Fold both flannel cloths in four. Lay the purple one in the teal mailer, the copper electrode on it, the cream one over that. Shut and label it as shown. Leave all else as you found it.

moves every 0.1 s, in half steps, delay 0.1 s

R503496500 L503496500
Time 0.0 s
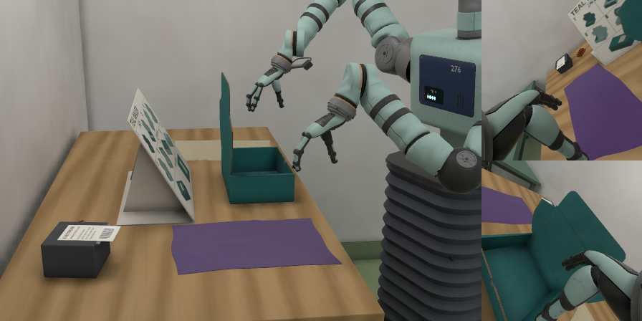C518 R518597681500600500410500456081t513490603i518589604m503590605e586510729 L540603566500600500590500544080t513510603i518411604m503410605e608595530

B500498499
B498491497
L503498500 B496482494
B495473492
B494465489
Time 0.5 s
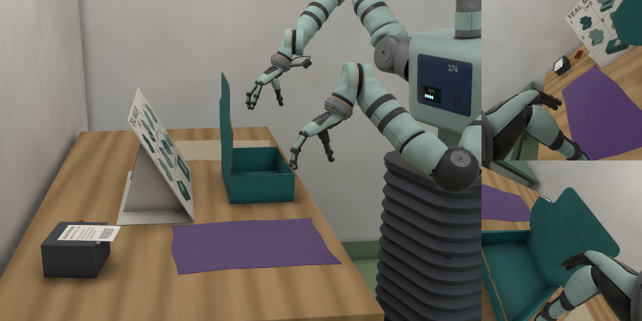C518 R518596687500600501410500457081t513490603i518589604m503590605e586509733 L539603571500600500591500542080t513510603i518411604m503410605e606595534

B492458486
B490451484
B489445483
B489441481
R503498503 B488438480
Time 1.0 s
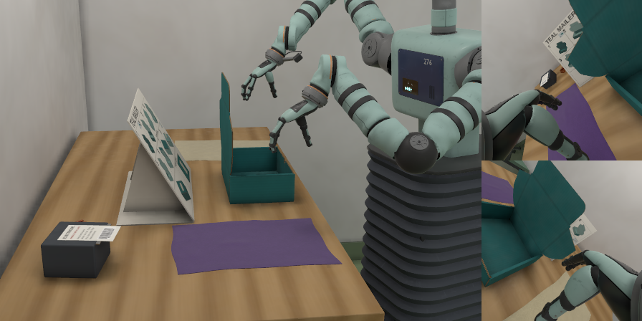C518 R515596721500600500407500463081t513490603i518589604m503590605e585509761 L529603605500600500593500537080t513510603i518411604m503410605e595595561

B487435479
B487434479
B487434479
B487435479
B487438479
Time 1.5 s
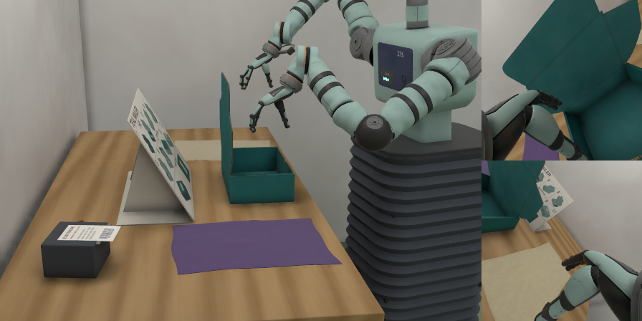C518 R513597764500600500405500470081t513490603i518589604m503590605e588509801 L519603647500600500595500530080t513510603i518411604m503410605e581595602

B488442481
B490447483
B491453485
B492459487
B494467489
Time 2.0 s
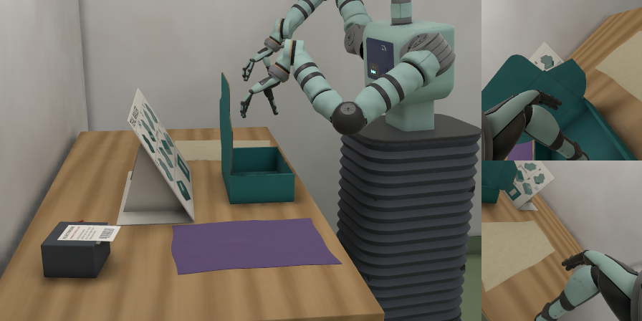C518 R516597807500600500403500477081t513490603i518589604m503590605e592509836 L513603690500600500597500523080t513510603i518411604m503410605e572595637

B495475492
B497484495
B499493498
B501493498
B503483495
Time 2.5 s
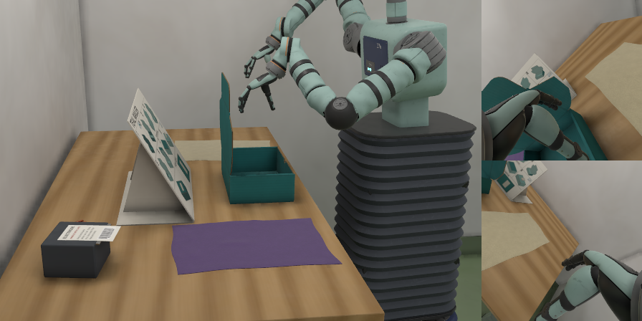C518 R518596820500600500402500479081t513490603i518589604m503590605e595509850 L512603703500600500598500521080t513510603i518411604m503410605e569595651

B506470491
L498496518 B509458487
B511449484
B511444482
B511444482
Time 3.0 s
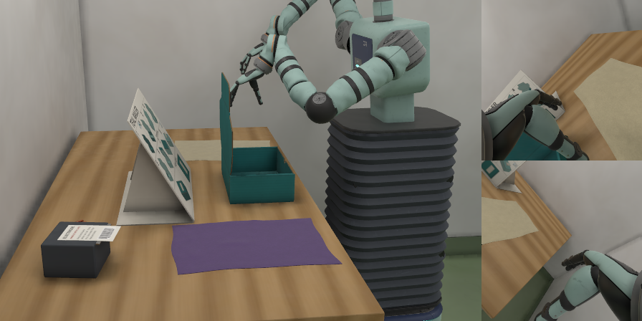C518 R514597841500600500401500483081t513490603i518589604m503590605e592510869 L503603725500600500599500517080t513510603i518411604m503410605e557595672

B511447483
B509453485
B507463489
B505475493
B502489496
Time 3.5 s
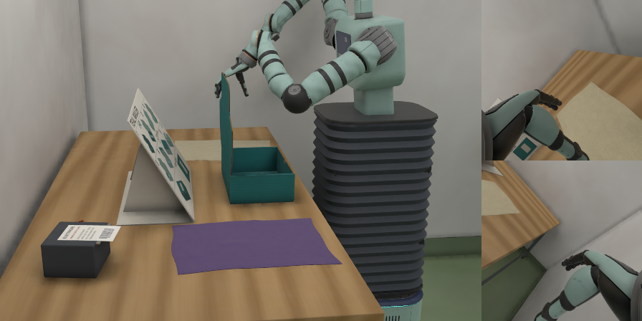C518 R509597875500600499401500489081t513490603i518589604m503590605e589509896 L492603759500600499599500511080t513510603i518411604m503410605e543595701

hold
hold
hold
hold
hold
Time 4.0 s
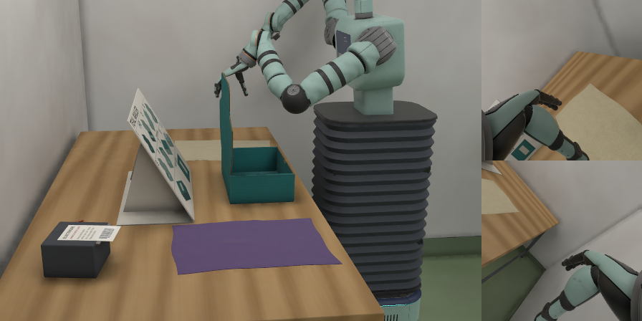C518 R510596876500600500401500490081t513490603i518589604m503590605e589509899 L491603761500600500599500510080t513510603i518411604m503410605e542595705

hold
hold
hold
hold
hold
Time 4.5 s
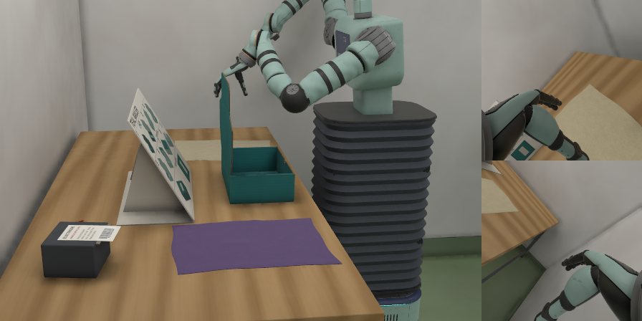C518 R509596877500600500401500490081t513490603i518589604m503590605e589509899 L491603762500600500599500510080t513510603i518411604m503410605e542595705

R501500501 L501500501
Re492508518 Le510492499
Re493508528 Le517484498
Re493508531 L506494497e519480496
R506496497e495510524 L506496497e514484498
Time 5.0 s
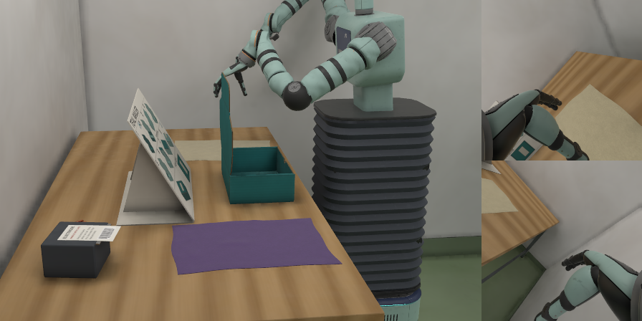C518 R509597878500600500401500490081t513490603i518589604m503590605e589510902 L491603762500600500599500510080t513510603i518411604m503410605e544593705

Re495508515 Le509488497
hold
R500498497
hold
hold
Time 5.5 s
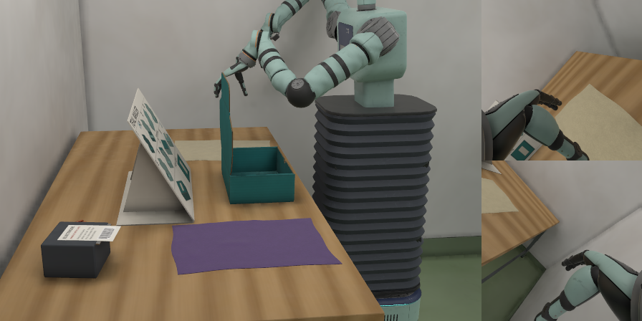C518 R509597877500600500401500490081t513490603i518589604m503590605e588511905 L491603762500600500599500510080t513510603i518411604m503410605e546591704

hold
R501500475t500504501i500497501m500496500 L506498492t500497501i500503501m500504500
R498506448t500509501i500491501m500491500 L509502483t500491501i500509501m500509500
R491512423t500511501i500489501m500488500 L511506473t500488501i500511501m500512500
R489514403t500513500i500488500m500488500 L512508466t500488500i500512500m500512500
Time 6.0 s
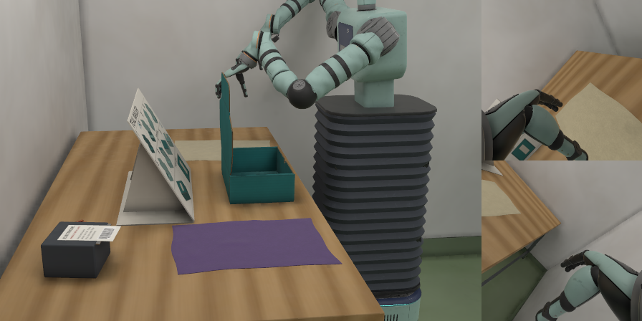C518 R508598870500600500401500490075t513496605i518583606m503584605e586516908 L492604760500600500599500510075t513505605i518417606m504416605e547592703

R489514398t500504500i500499500m500499500e434674532 L514510465t500497500i500501500m500501500
R488516396t500516500i500491500m500495500e414660498 L515510467t500485500i500509500m500505500
R487516392t500502500i500497500e399632468 L515510464t500497500i500503500
R488514391t500512500i500493500e400604448 L514508462t500488500i500507500
R491514391t500496500i500501500e403586432 L515510464t500503500i500499500
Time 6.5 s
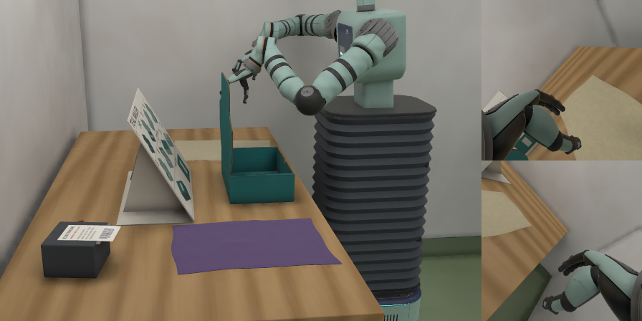C518 R504603841500600499401500490051t513509605i518572606m503574605e565557911 L495607750500600500599500510051t513491605i518428606m504426605e552595695

R491516394m500499500 L517510465i500499500
R489516395 L515508467
R489516395 L514508465500498500500
R489516395 L514510465
R489516395 L515510467
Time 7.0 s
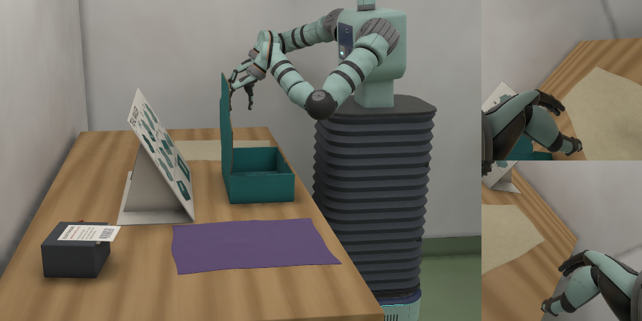C518 R500609811501600500401501490054t513506605i518573606m503573605e541575889 L499611741500600500599500511053t513493605i518427606m504427605e559596686

R489516395 L517508465
R491514399 L515508467
R493512419499498501500 L512506475
R495508445 L508504482
R498504474 L506500492
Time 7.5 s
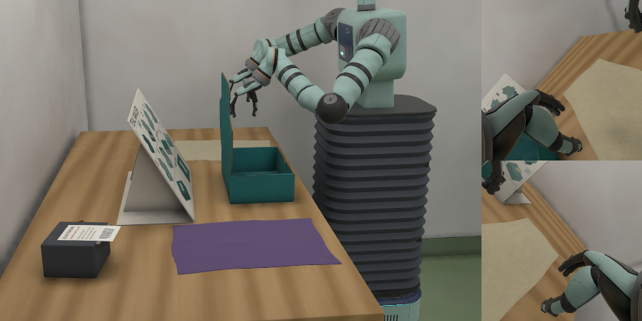C518 R497613787500600501401500489054t513506605i518573606m503573605e529581863 L502613732500600500599500511053t513494605i518427606m504427605e567597679

hold
hold
hold
R501496501
hold
R503494500 L501496501
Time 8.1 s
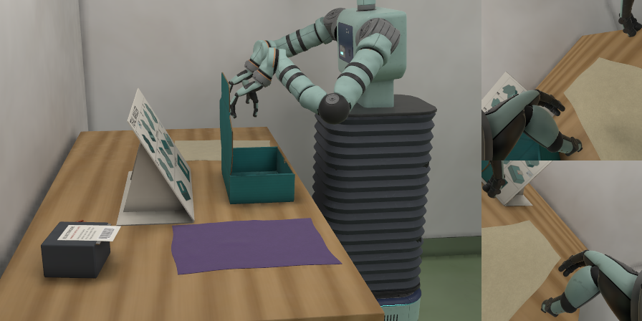C518 R497614783500600500401500489054t513506605i518573606m503573605e528582859 L502614731500600500599500511053t513494605i518427606m504427605e568597678

L503494503
R503496503
hold
R501496501
hold
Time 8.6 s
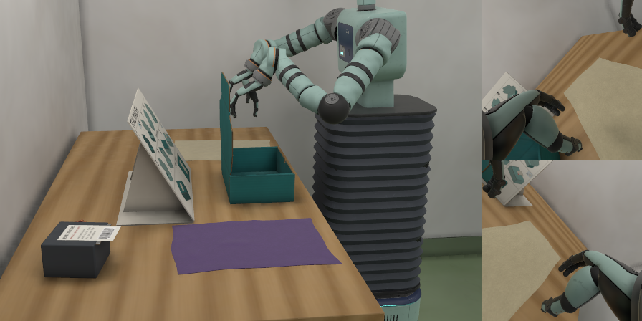C518 R497613783500600500401500489054t513506605i518573606m503573605e528582860 L502614732500600500599500511053t513494605i518427606m504427605e567597678

R496510498500502500500 L494510500
R486536497500504500500 L480534499500504500500
R475560493500506500500 L465558497500506500500
R466576490500508500500 L455576496500506500500
R465586489500508500500 L449586495500508500500
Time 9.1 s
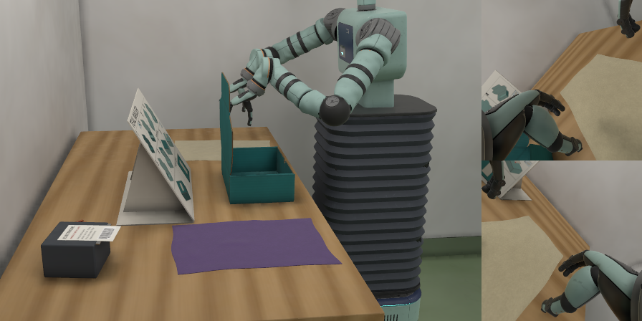C518 R492624782501600500400501493054t513506605i518573606m503573605e529585858 L496624731501600500600499508053t513494605i518427606m504427605e568599680

R462586489499508501500 L448588497501508501500
R466580490499506501500 L455580498501508501500
R476568495499504501500 L466568496
R486550497499504501500 L479550498500504503500
R496532498 L493530501
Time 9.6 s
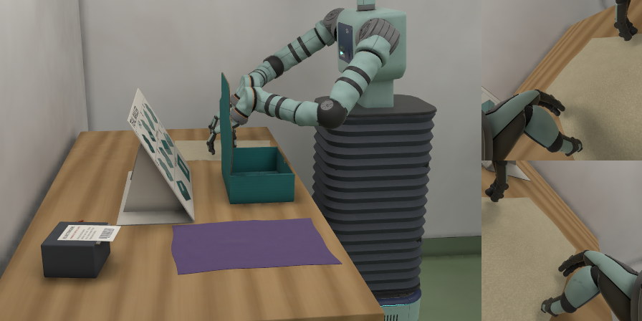C518 R483646779501600500400501499054t513506605i518573606m503573605e532593850 L484646730502600500600498502053t513494605i518427606m504427605e567603685

R501516501 L501514501
hold
L501504501
R500502500t500501500 Lt500493500i500505500m500503500
Rt501509500i500495500m500496500 Lt501485499i500509500m500506500
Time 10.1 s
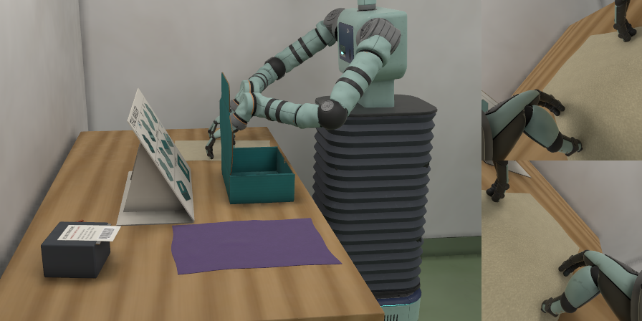C518 R483649779500600500400500499055t513506605i518573606m503573605e533595849 L483649730500600500600500501054t513494605i518427606m503427605e567604686

R503502500t501518498i500489499m500494499 L503504500t501477497i500515499m500509500
R506502500t502525496i500484498m500491499 L506504500t502476495i500516498m500510499
R507502502t501524495i500483498m500489499e499496501 L508504500t502479494i500518496m500512498
R507502502t501519495i500484497m500488499 L510502499t501485495i500515496m500512498
R508500500t501513496i499487497m500489499 L510500499t500490497i500512497m500510499
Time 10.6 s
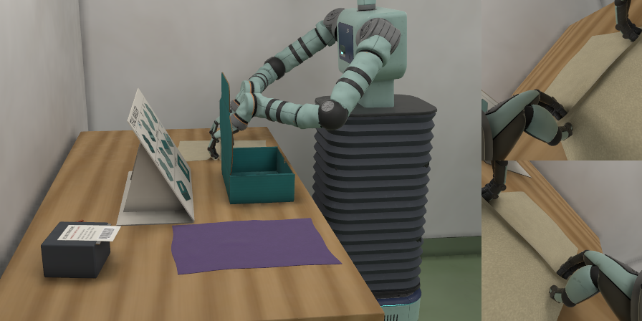C518 R483649779500600500400500499022t514528602i518560604m503564604e533594849 L484649730500600500600500501014t514469601i518443604m504439604e568604686

R511500500t501509497i499489497m500491499 L510498502t498513505i500494503m500498502
Rt498489505i500503503m500501502 L507498502t498513506i500492503m500500503
Rt498490505i501506503m500500502 Lt498514504m500501502
Rt499486504i501508502m500499502
R501500501 Lm500504501
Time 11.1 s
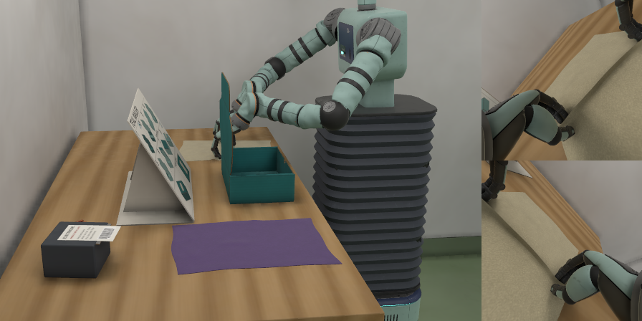C518 R485649779501600500400501499009t513531603i517551604m504555604e534595849 L485649730500600500600500501015t513473604i518445605m504445605e569604686

Rt500494501m500497501 Lm500504501
Rm500496501 Lm500504501
R501498501 L501498501500500500500m500505500
Rm500496500 Lm500505500
Ri500502500m500495500 Lm500505500
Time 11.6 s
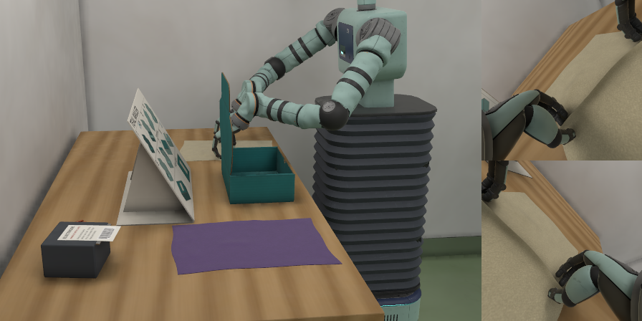C518 R485649779501600500400501499017t513524604i518558605m504550605e534594849 L485649730500600500600500501017t512477604i518443605m504452605e568604686

R503498500m500495500 L503498500m500505500
Rm500495500 Lm500505500
Rm500495500 Lm500505500
Ri500502500m500495500 Lm500505500
Rm500495500 Lt501495499i500502499m500501499
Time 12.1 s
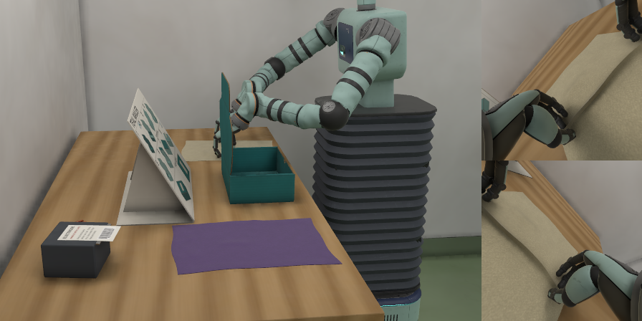C518 R485649779501600500400501499015t513524604i518559605m504543605e534594849 L485649730500600500600500501014t512478604i518443605m504459605e569604686

Rt500503499i500500501m500500499 Lt502486497i500508498m500503498
Rt501513497i500493499m500498498 Lt502478493i499514496m500505496
Rt502521493i499487497m500496497 Lt502479492i499513496
Rt502522492i499485496m500494497 Li500510497m501507497
Ri499489497m501493497 Lt502484493
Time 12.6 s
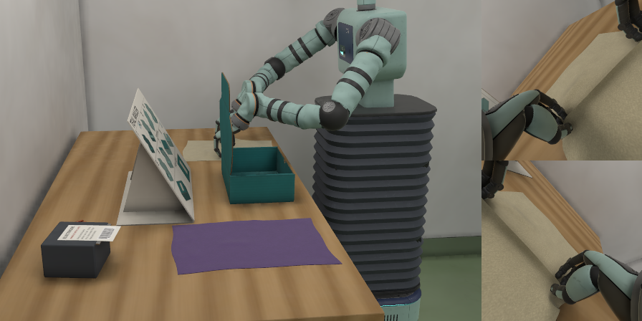C518 R485649779501600500400501499000t514534602i517552603m503540604e534595849 L485649730500600500600500501000t514467602i517452603m502460604e569604686

Rt501514494m501491496 Lt502483493m501509496
Rt500514494i500494498 Li499508497
Ri500493498m499490496 Li499508497m499510495
Rt499515493 Lt501482492
Li499509497
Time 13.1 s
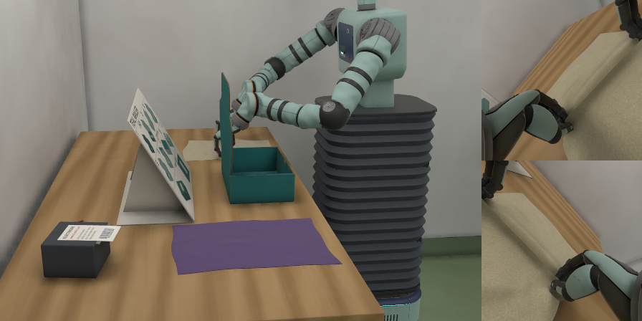C518 R485649779501600500400501499000t517536602i518548603m506539605e534594849 L485649730500600500600500501000t514468603i517453603m504460605e569604686

Rt499516493i499492497m499491495 Lt501481492m501510495
hold
Lt501480492i500510496
Rt499517492i500491496
hold
Lt501480491
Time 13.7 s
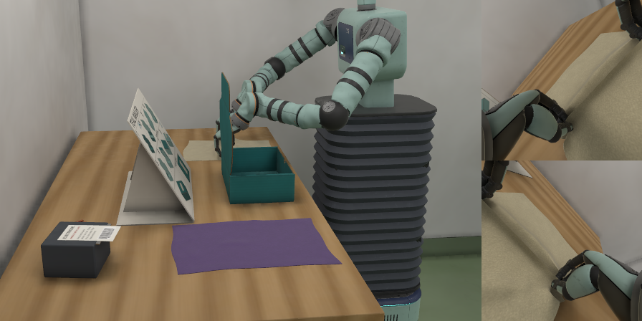C518 R485649779501600500400501499000t516538602i517549603m503537605e534594849 L485649730500600500600500501000t515467603i517453604m504461606e569604686

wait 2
R501490501 L501492501
R501482501 L501482501
R501474501 L500472500
R501470501 L501470501
R501478501 L503480500
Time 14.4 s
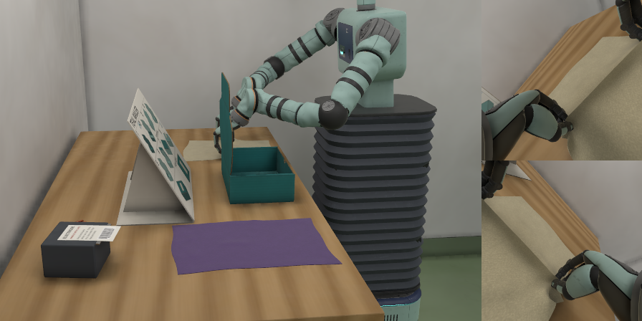C518 R485645779501600500400501499000t516538602i517549603m503537605e533594850 L485645730500600500600500501000t515467603i517453604m504461606e568603685

Li500511496
hold
L501496501
Li500511495
Lt499480491
hold
R504498502
hold
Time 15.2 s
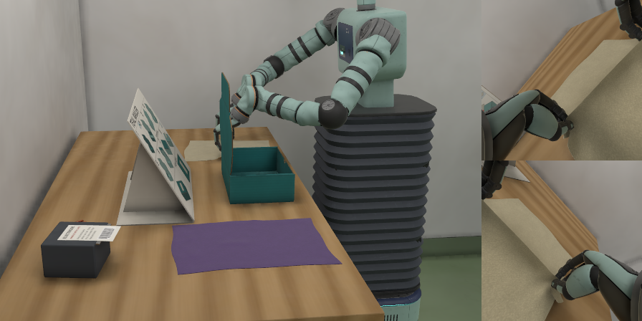C518 R485644779501600500400501499000t516538602i517549603m503537605e533593850 L485643730500600500600500501000t517466603i516453604m504462606e568603685

hold
R501498501
hold
R501486501 L503486500
R501466501500500503500 L503466500500500503500
R501440501500500506500 L501442501
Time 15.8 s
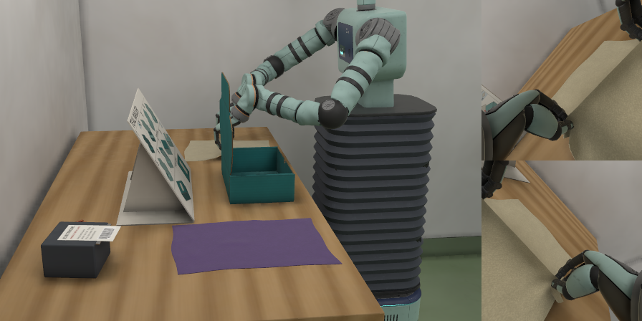C518 R485642779501600500400501499000t516538602i517549603m503537605e533593850 L485641730500600500600500501000t517465603i516453604m504462606e568602684

R503416500500500506500e483472505 L503418503500500506500
R503404500500500506500e479464504 L503404503500500506500
R503400500500500506500 L501400501500500506500
R501398499500500506500 L503400503500500506500
R500400500501500507500 L503400503498500504500
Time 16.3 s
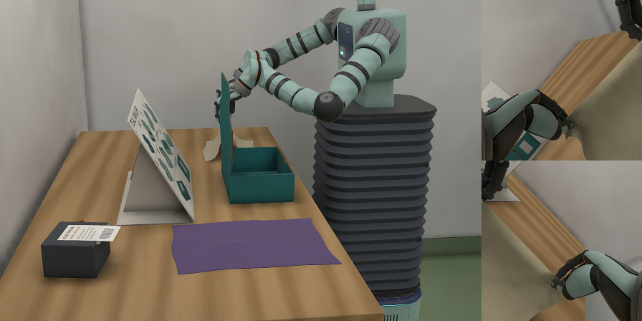C518 R485618779495600499400495499000t516538602i517549603m503537605e529586852 L485618730494600500600506501000t517465603i516453604m504462605e564597681

R492412497501496507500 L501412501498496504500
R481432491501488504500 L499432501500488506500
R464458485500478503500 L494456500498478504500
R448480480498470504500 L492480500497470503500
R440492477498466504500 L490492501498466504500
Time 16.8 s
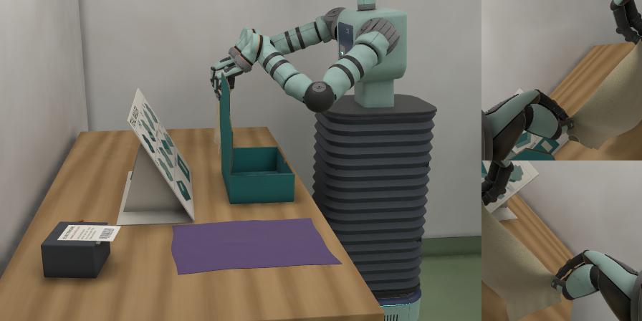C518 R480601776491600499401490490000t516538602i517549603m503537605e524577850 L484600730490600499599510510000t517465603i516453604m504462605e557589682

R437494474496464504500 L490494501498464504500
R439494475496464504500 L490494498497464503500
R439494475497464506500 L492496497497464503500e479500533
R439496475497464506500 L492496500498466504500
R437496474497462506500 L492494500498466504500
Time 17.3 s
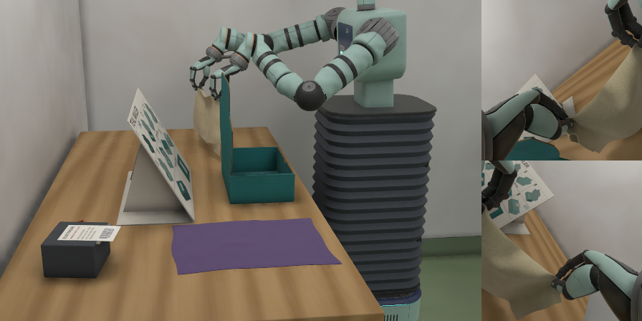C518 R462599769489599494410488458000t516538602i517549603m503536604e522572847 L481600729489599494589513543000t518465603i516453604m504462605e552590690

R437496474497464506500 L490494498497464503500
R437494474496464504500 L492494500496464504500
R444494478497468506500 L493494501498470504500
R461496484497478506500 L496494498498478504500
R479498489498486504500 L499496499499486501500
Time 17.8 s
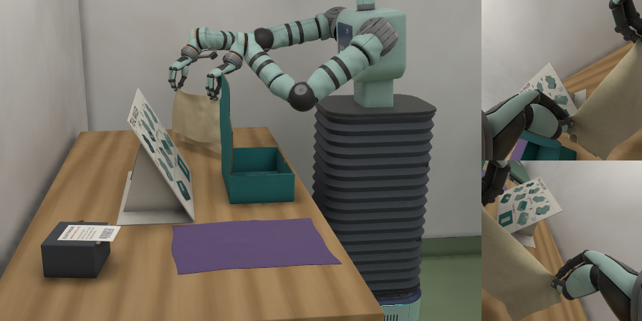C518 R444599762489599489430484431000t516538602i517549603m503536604e521564831 L477599728488599488570516569000t518464603i516452604m504463605e548594704

hold
R501498501 L504496502499498501500
hold
R506498503499500501500
hold
